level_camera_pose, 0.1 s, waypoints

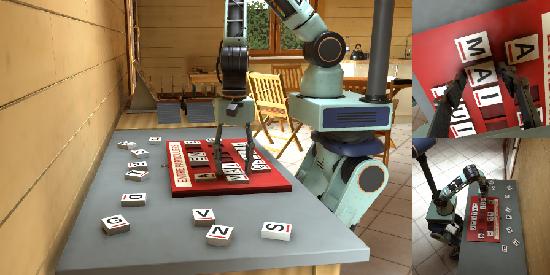R 72 326 1040, 0 100 1, -99 0 -13, 66. Base. Camera 359, 0 23 97, 100 0 0
R518581510500600501401500487066 B500500500

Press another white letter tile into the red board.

R518580510501600501401501488066 B500501500
